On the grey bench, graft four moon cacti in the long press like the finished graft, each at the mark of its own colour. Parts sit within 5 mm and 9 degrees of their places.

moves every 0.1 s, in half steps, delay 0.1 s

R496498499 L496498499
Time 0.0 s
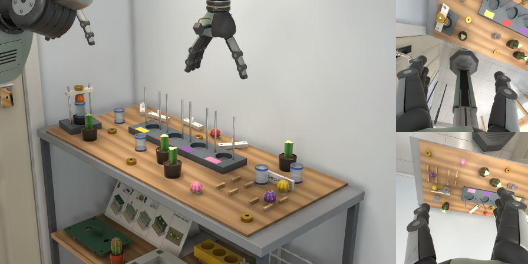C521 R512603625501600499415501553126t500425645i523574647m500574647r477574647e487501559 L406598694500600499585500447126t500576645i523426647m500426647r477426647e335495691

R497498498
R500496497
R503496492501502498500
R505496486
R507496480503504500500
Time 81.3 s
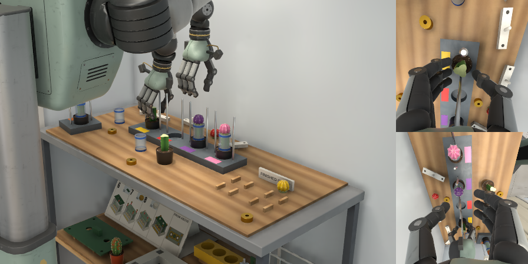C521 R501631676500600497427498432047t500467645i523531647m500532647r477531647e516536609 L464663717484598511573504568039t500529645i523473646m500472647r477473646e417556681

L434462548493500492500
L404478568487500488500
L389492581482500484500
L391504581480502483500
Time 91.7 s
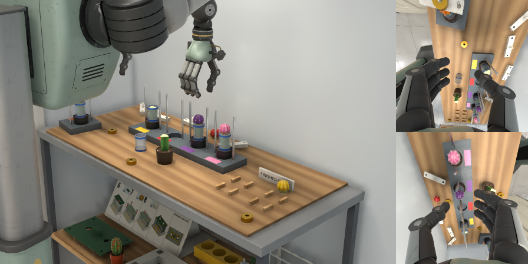C521 R504631674500600497424498435047t500467645i523531647m500532647r477531647e516536607 L434630715497600496577505564049t500534645i523468646m500467646r477468646e369532692

B501534439
B502537432
B502536431
B502535433
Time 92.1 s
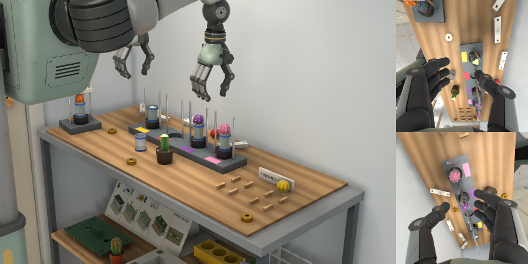C521 R513631665499600497413498451047t500467645i523531647m500532647r477531647e513536597 L452631718497600496588505548049t500534645i523468646m500467646r477468646e383533706

B501531442
B501525453
B500517467
B500508483
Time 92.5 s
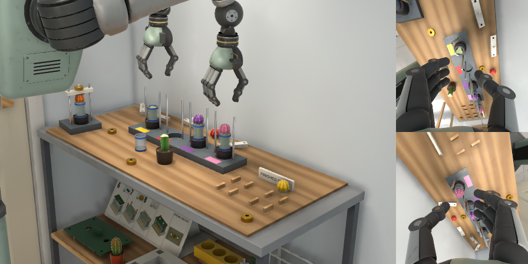C521 R520631655499600497406498466047t500467645i523531647m500532647r477531647e508536587 L468631718496600497594505533049t500534645i523468646m500467646r477468646e400532718

hold
hold
hold
hold
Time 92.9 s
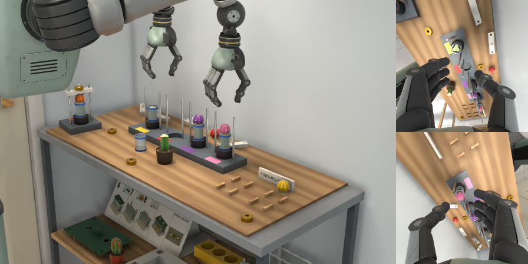C521 R521631653499600498405498468047t500467645i523531647m500532647r477531647e507536585 L470630717496600497595505531049t500534645i523468646m500467646r477468646e404532719

hold
R508498473 L489492522500502500500t500498500i500502500m500502500r500502500
R518498443 L481490546500506500500t500495500i500505500m500505500r500505500
R531496413 L473512570501510498500
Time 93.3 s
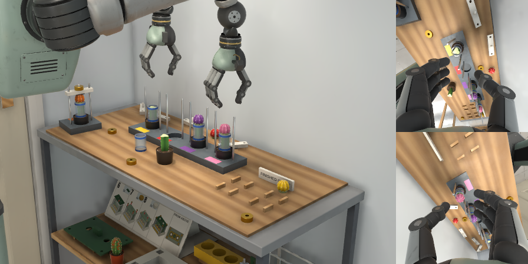C521 R522631650499600497405498468047t500467645i523531647m500532647r477531647e508536583 L469630721496600497595505530047t500534645i523469646m500468646r477469646e403532719

R537498395 L465542589501514498500t500498500i500500501m500501500r500500501
R541498386 L458562601500516500500t500496499i500501500m500502500r500501500
R540498390 L460566600501518498500t500498500i500501500m500501500r500501500
R539498392500500500500e521490406 L460570600503518500500e506554505
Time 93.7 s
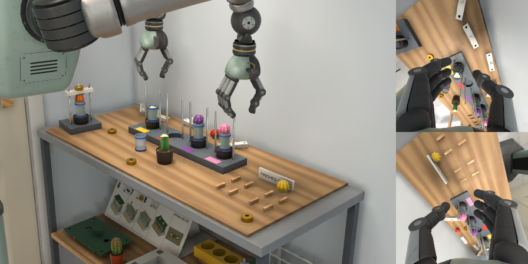C521 R530631627499600498405498468047t500467645i523531647m500532647r477531647e517534563 L461640741496600497598505520040t500529645i523472647m500472646r477472647e399537722

R535500394e513492412 L461570598503518500500t500495499i500503499m500502499r500503499e515566504
R529500414e507496430 L460576595501518498500t500499500i500501500m500501500r500501500e526574499
R521500438 L465578589501514498500e542576491
R510498470 L474574568501508498500e548574483
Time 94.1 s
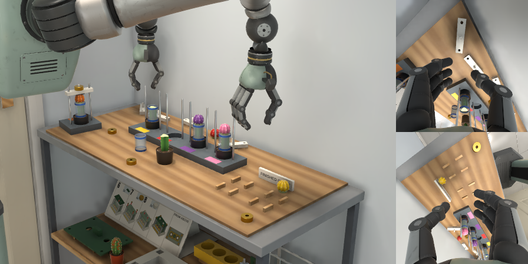C521 R537631608499600498405498468047t500467645i523531647m500532647r477531647e520532543 L453656762496600498600504507036t500527644i523473646m500473646r477473646e400550723

R501498488 L483568545503504500500e547572478
R497498498500500500500 L493550520
L496530502t500501500
L498510496501500498500
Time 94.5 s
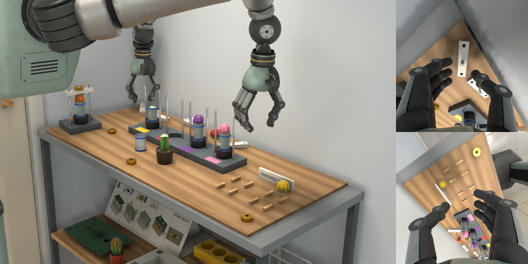C521 R538631605498600498405498468047t500467645i523531647m500532647r477531647e520532540 L450670772496600498600504504036t500527645i523473647m500473646r477473647e409564720

hold
R500498497 L499496494
hold
hold
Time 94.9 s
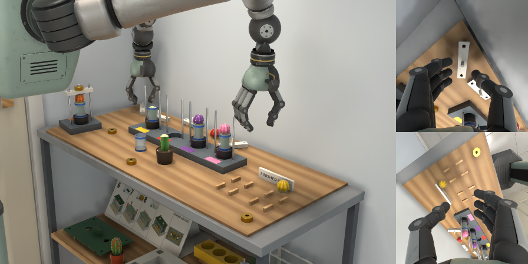C521 R538631605498600498405498468047t500467645i523531647m500532647r477531647e520532540 L449671771497600499600504504037t500528645i523473647m500473646r477473647e409565719

hold
hold
L499496494
hold
hold
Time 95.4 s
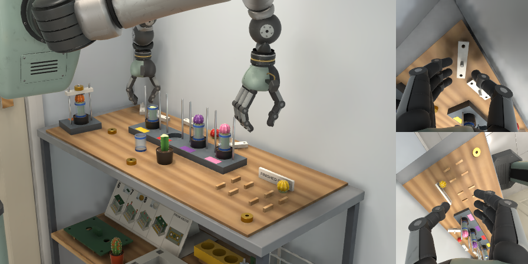C521 R538631605498600498405498468047t500467645i523531647m500532647r477531647e520532540 L450671771497600499600504504037t500528645i523473647m500473646r477473647e409565719

L496496495
hold
L497506498
L497522498
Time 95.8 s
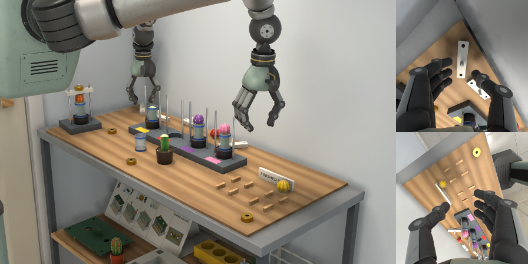C521 R538631605498600498405498468047t500467645i523531647m500532647r477531647e520532540 L450671771497600499600504504037t500528645i523473647m500473646r477473647e409565719

L495534496
R500500497 L497536498
L498526496
L498510496
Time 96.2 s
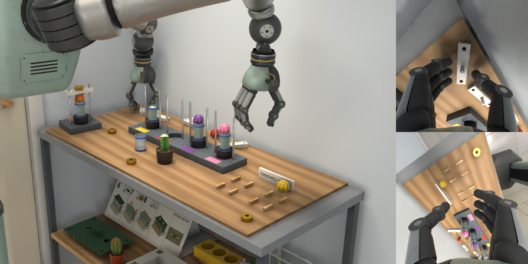C521 R538631605498600498405498468047t500467645i523531647m500532647r477531647e520532540 L449678771496600498600504504037t500528645i523473647m500473646r477473647e412570717

L496500495
hold
hold
hold
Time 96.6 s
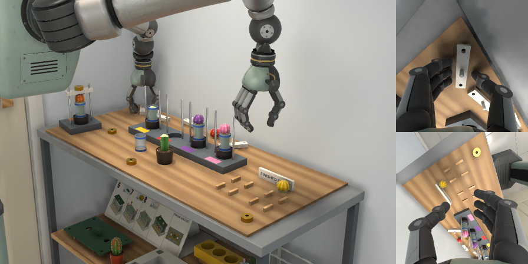C521 R538631605498600498405498468047t500467645i523531647m500532647r477531647e520532540 L449679772496600499600504504037t500528645i523473647m500473646r477473647e413572716

Lt500499500i500502500m500501500r500502500
Lt500495500i500505500m500505500r500505500
Lt500492500i500508500m500508500r500508500
Lt500489500i500510500m500511500r500510500
Lt500498500i500501500m500501500r500501500
Lt500494498i500503499m500503499r500503499
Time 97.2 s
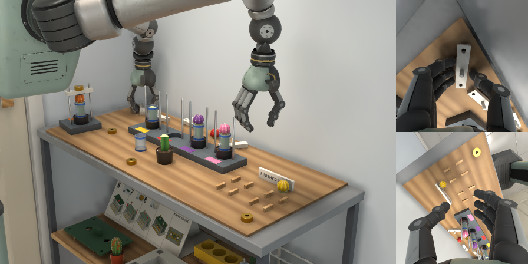C521 R538631605498600498405498468047t500467645i523531647m500532647r477531647e520532540 L449679772496600499600504504024t500522645i523480647m500480647r477480647e413572716

Lt500501500i500503500m500502500r500503500
Lt500499500i500501500m500501500r500501500
Lt500495498i500502499m500502499r500502499
Lt500489496i500504498m500504498r500504498
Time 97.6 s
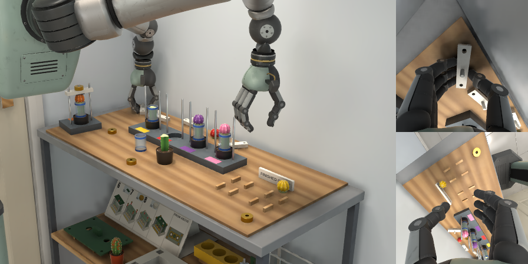C521 R538631605498600498405498468047t500467645i523531647m500532647r477531647e520532540 L449679772496600499600504504020t500520645i523482647m500482646r477482647e413572716

Lt500488495i500505498m500505498r500505498
hold
Lt500490497m500505499
Li500506499r500505499
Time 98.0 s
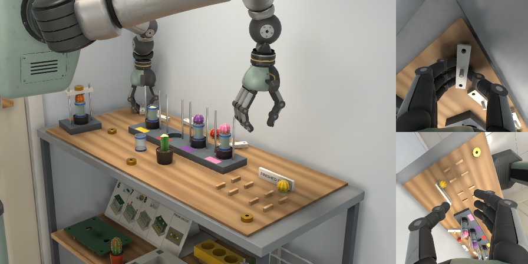C521 R538631605498600498405498468047t500467645i523531647m500532647r477531647e520532540 L449679772496600499600504504017t500518643i523482646m500482646r477483646e413572716

hold
hold
Li500506498m500506498r500507498
hold
hold
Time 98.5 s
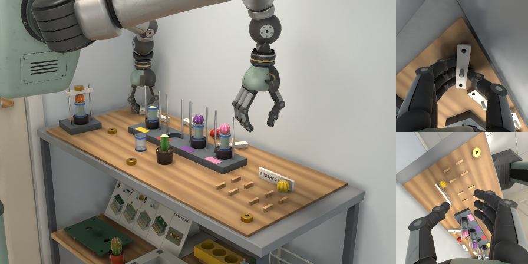C521 R538631605498600498405498468047t500467645i523531647m500532647r477531647e520532540 L449679772496600499600504504017t500518644i523483647m500482646r477483646e413572716

L496496495
hold
hold
hold
L498466493
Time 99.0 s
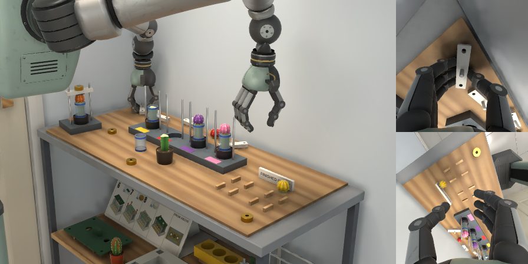C521 R538631605498600498405498468047t500467645i523531647m500532647r477531647e520532540 L449679772496600499600504504017t500518644i523483646m500483646r477483646e412572716

L500434490500498500500
L508404476500494500500
L518392453499488502500
L534398428499484502500
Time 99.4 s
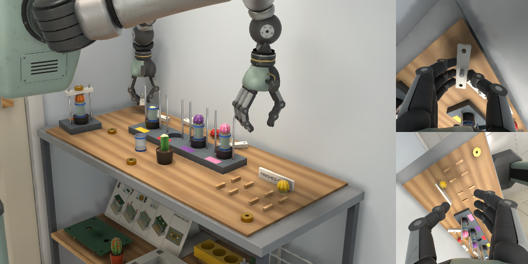C521 R538631605498600498405498468047t500467645i523531647m500532647r477531647e520532540 L450668770497600499600504506017t500518644i523483646m500483646r477483646e406562721

L545418407499480502500
L554438395499478502500
L560452390499476502500e519470494
L560462387499474502500e534468488
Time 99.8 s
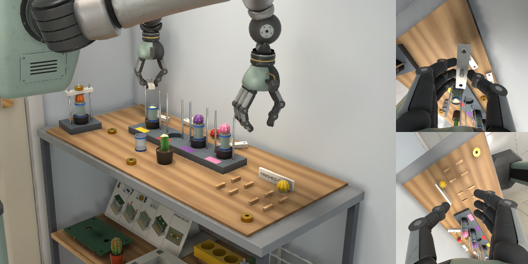C521 R538631605498600498405498468047t500467645i523531647m500532647r477531647e520532540 L460649752496600498598504520017t500518644i523483646m500483646r477483646e400551723

L560464387499472502500e543466483
L558466386497470500500e550462477
L560464385498470499500e555468474
L561464386500472500500e563468467
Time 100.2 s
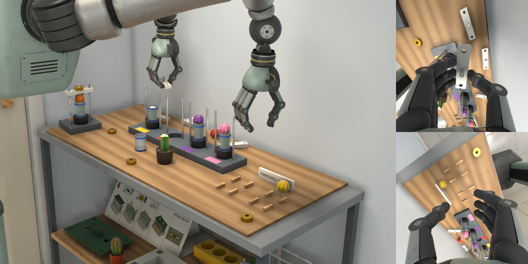C521 R538631605498600498405498468047t500467645i523531647m500532647r477531647e520532540 L473642728496600497592505540017t500518644i523483646m500483646r477483646e408543720

L561466386499474502500e566472462
L560466387497474500500e566478459
L558468386497476500500e569476452
L560476387500480500500e574486445
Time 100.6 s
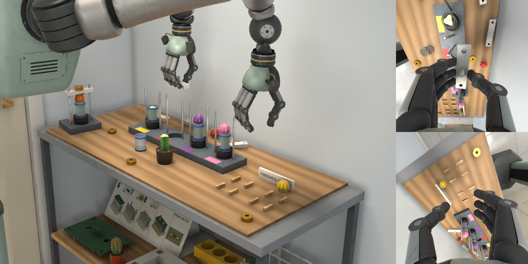C521 R538631605498600498405498468047t500467645i523531647m500532647r477531647e520532540 L487635703496600496582505557017t500518644i523483646m500483646r477483646e420537713

L559488389500484500500e572500444
L545516414498488499500
L529538442
L513540472
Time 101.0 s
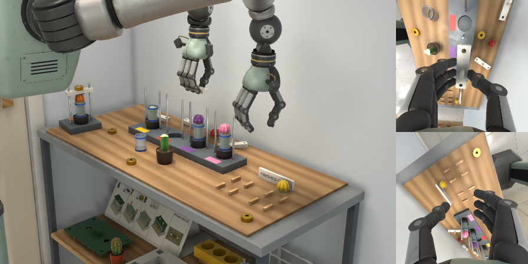C521 R538631605498600498405498468047t500467645i523531647m500532647r477531647e520532540 L500633680497600496574505567017t500518644i523483646m500483646r477483646e434536702

L502528494
L496514502
hold
hold
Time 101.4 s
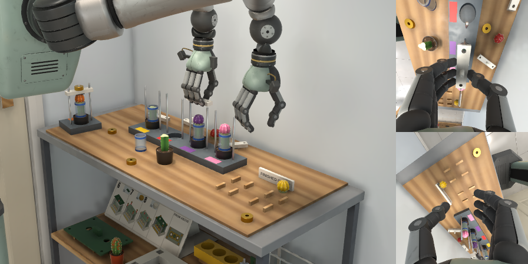C521 R538631605498600498405498468047t500467645i523531647m500532647r477531647e520532540 L502640677497600495574505568017t500518644i523483646m500483646r477483646e437540700

hold
hold
hold
L498498503
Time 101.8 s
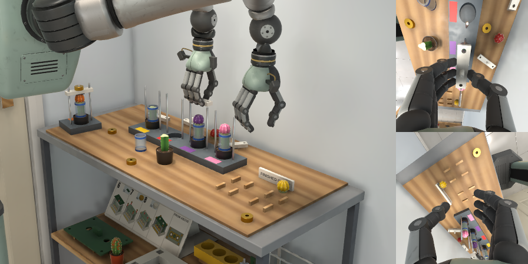C521 R538631605498600498405498468047t500467645i523531647m500532647r477531647e520532540 L502640677497600495574505567017t500518644i523483646m500483646r477483646e437540700

L496500505
hold
L497498500
hold
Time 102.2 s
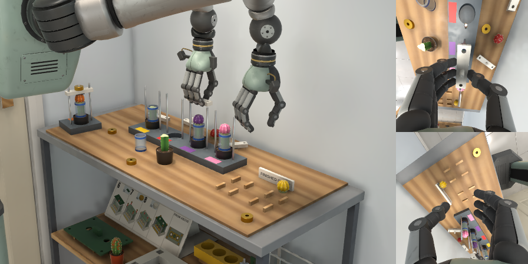C521 R538631605498600498405498468047t500467645i523531647m500532647r477531647e520532540 L502640678497600495574505567017t500518644i523483646m500483646r477483646e437540700

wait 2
L496502499503500500500
L496506499
L497510498
L498510499
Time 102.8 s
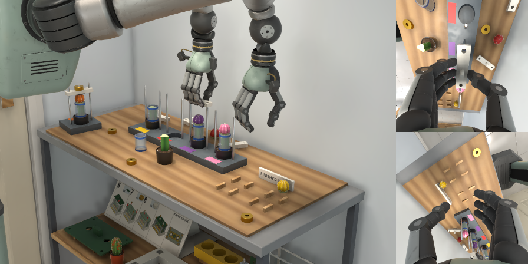C521 R538631605498600498405498468047t500467645i523531647m500532647r477531647e520532540 L501641677497600496574505568017t500518644i523483646m500483646r477483646e437540700

L497510500
L497510500
L498510499
L498510499
